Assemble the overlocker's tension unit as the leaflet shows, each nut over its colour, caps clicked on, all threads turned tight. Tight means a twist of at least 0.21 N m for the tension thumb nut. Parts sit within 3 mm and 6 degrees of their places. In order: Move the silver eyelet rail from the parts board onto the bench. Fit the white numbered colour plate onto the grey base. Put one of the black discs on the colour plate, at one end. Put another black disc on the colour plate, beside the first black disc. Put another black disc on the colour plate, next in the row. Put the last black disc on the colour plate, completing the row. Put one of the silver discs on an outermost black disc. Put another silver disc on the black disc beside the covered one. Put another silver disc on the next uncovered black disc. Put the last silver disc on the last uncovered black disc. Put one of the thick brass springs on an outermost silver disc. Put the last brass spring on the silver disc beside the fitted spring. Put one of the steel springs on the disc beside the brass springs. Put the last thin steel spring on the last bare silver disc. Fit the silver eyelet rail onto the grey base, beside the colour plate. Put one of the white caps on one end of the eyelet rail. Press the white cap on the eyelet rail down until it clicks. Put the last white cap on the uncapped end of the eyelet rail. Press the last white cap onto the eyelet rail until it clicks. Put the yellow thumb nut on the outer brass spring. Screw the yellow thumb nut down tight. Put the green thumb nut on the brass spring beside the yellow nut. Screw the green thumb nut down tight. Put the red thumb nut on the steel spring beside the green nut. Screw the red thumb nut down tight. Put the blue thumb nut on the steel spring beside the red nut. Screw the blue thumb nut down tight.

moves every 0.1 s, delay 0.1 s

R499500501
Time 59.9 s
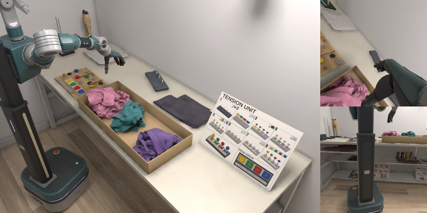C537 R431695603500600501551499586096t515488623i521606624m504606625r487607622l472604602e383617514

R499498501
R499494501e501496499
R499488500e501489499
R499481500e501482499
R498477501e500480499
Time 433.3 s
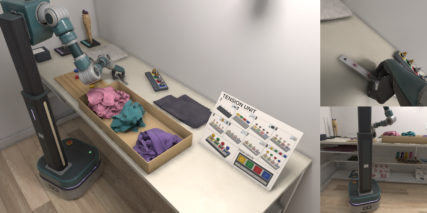C537 R426759676500600500579500561007t518531606i518563607m506543574r490540566l478539560e401693579

R499500500t500504497i501494497m500500497r500500497l501500497
Rt501508496i502490496
Rm500500497r500500497l501501497
Rt501509496i502490496m500500497r500500497l501500497
Rt501510496m500500497r500500497
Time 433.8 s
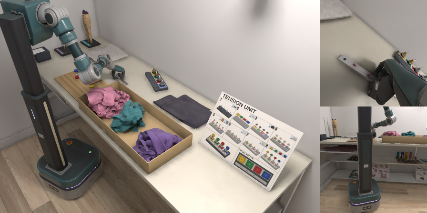C537 R426759676500600500579500561006t518532606i519561607m506543570r490540562l479540556e401693579

Ri502489495m500500497r500500497l500500498
Rm500500497r500500497l500500498
hold
Rm500500497r500501497l500501498
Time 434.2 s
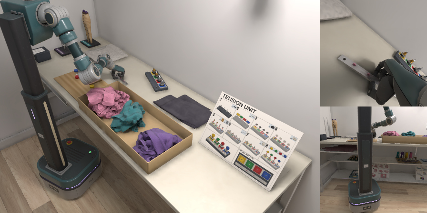C537 R426759676500600500579500561005t518532606i519561608m506543567r490540559l479539553e401693579

hold
R499498500
R499488500m500501498r500501499l500501499
R501476499
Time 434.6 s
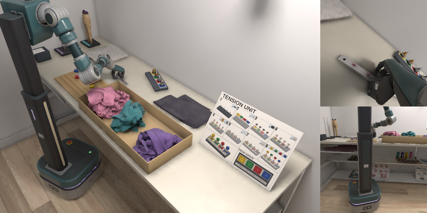C537 R426757676499600500579501561005t518532606i520561608m506544564r490541557l479541552e401693579

R508465498500502499500
R517462495500503500500m500501499r499501499l500501499
R531464492500506500500
R541470489500507500500e523483494
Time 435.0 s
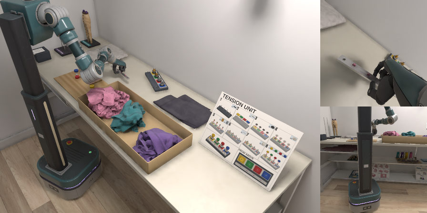C537 R433743675500600500582500558006t518532606i520561608m506545563r490542556l478542551e407689576

R548476487500508500500e523482495
R551481486500508500500e522483496
R552487486500508500500e518486498
R553491486500508499500e517487500
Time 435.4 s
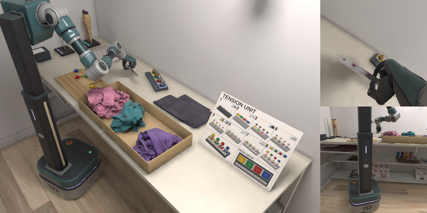C537 R454736669499600500588501548006t518532606i520561608m506545563r490542556l478542551e415683575

R554495485500509499500
R553499485500509500500
R551503486500508500500
R546508487500507499500
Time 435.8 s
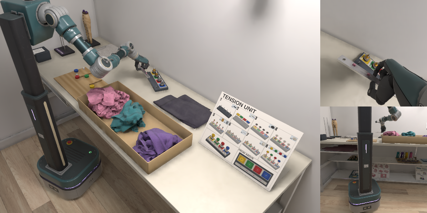C537 R476735663499600500593501537006t518532606i520561608m506545563r490542556l478542551e421679577

R534518489500505499500
R521524493500503499500
R509523497
R501517499
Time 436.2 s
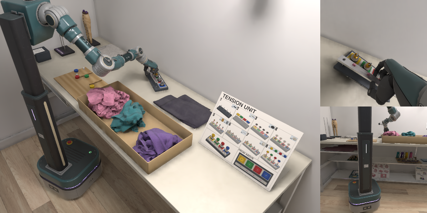C537 R487744660499600500595501533006t518532606i520561608m506545563r490542556l478542551e421680581

R498509500
hold
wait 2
R498500499500501500500
R498502499501502499500
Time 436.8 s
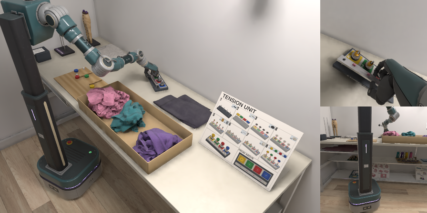C537 R487746660500600500595500533006t518532606i520561608m506545563r490542556l478542551e420682582

R498504499501502498500
R498505500501501498500
R499505500
R499505500
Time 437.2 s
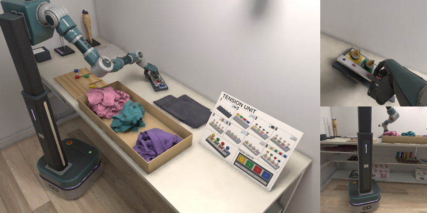C537 R487749660502600501595498531006t518532606i520561608m506545563r490542556l478542551e419683582

R499504500
R498504500
R498505500
R498505500
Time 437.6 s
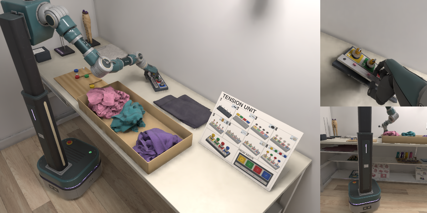C537 R487751660502600501595498531006t518532606i520561608m506545563r490542556l478542551e418684583

R499505500
R499504500
R499503500
R498502499
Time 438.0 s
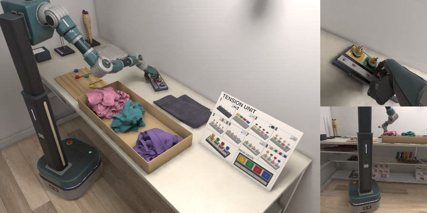C537 R487753660502600501595498531006t518532606i519561608m506545563r490542556l478542551e418684584

hold
hold
R499499500500500500500
hold
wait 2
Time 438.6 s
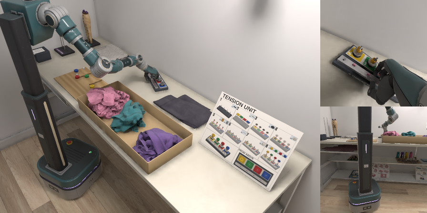C537 R487753660502600502595497531006t518532606i519561608m506545563r490542556l478542551e418684584

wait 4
Rt500508496i500491495r500501500
R498500500t500504498i500496498
R498501499t500499500i501500500r500499500
R498502499500501501500i501501500r500499500
Rt501497500i501502500
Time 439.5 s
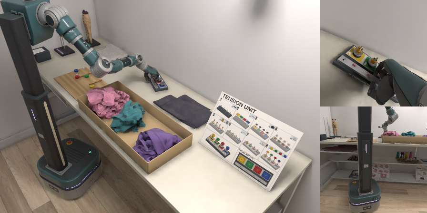C537 R487753660502600502595497530007t518531607i519561608m506545563r490542556l478542551e418684584

Ri500503500
Rt500495501i500506501m500500501l500500501
Rt499497500i498507501m500499505r500499504l500499501
Rm500499506l501498505
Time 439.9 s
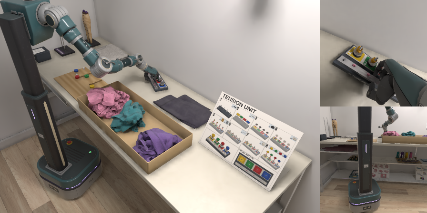C537 R487753661502600502595498530013t518527607i519564607m506545564r490541557l478542551e418685584

Ri497506501m500500506r500499507l501498506
Ri498505502m500500506l501499504
Ri498505502m500499505r500500504
Rm500499504l500500502
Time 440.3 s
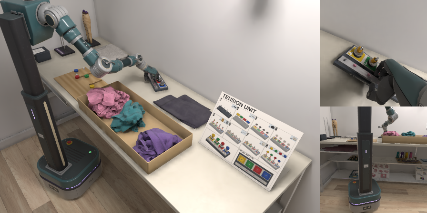C537 R486753661502600502595498530014t518527606i517566606m506544572r490540564l479540556e418685584

R500500498r500500502
Ri498505503r500500502
R500492498l500500501
R500482499
R501468499i499503501
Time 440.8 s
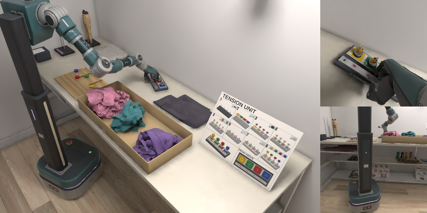C537 R487751660501600502595498530015t518527606i517570609m506543574r490540566l478540559e418684583

R498461500i500497499l501499501
R498460500i501496498
R498467500
R499480500
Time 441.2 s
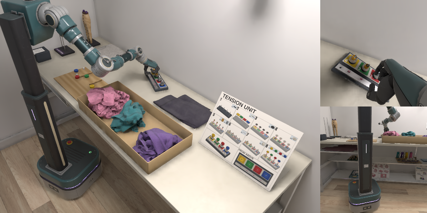C537 R487737660502600502595498530014t518527606i517568608m506543574r490540566l479539560e421679579

R499492500
hold
hold
Rt500500501i500500502
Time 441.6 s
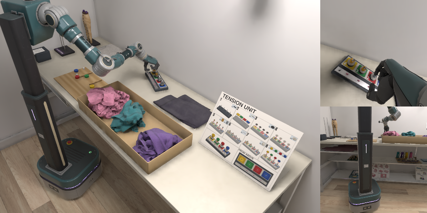C537 R487733661501600502595498530014t518527606i517568608m506543574r490540566l479539560e422679579

Rt500496507i499506509m500500508
Rt501483516i501520517m499510530
Rt501472517i503531515m499537547
Rt498469509i506529506m500560540
Rt497477501i504514500m501553520
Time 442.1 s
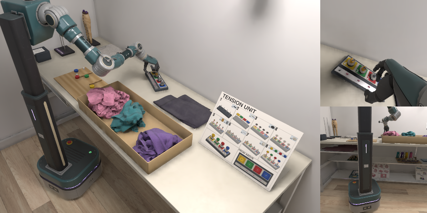C537 R487734661501600501595498530072t518500625i520599626m505576622r490540566l479539560e422679579

Ri504507499m501527503
Rm501510500
hold
hold
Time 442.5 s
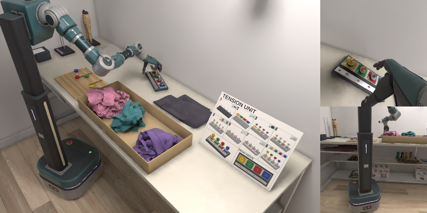C537 R487733661501600502595498530096t515488623i524604625m506606626r490540566l479539560e422679579

hold
R492494502500499500500t500509502i500496501m500496500
R483490505500497500500t500514502i500491501m500490500
R469490510500495499500t500516501i500490500m500489500
R458494514500493500500t499511500m500489500e495503495
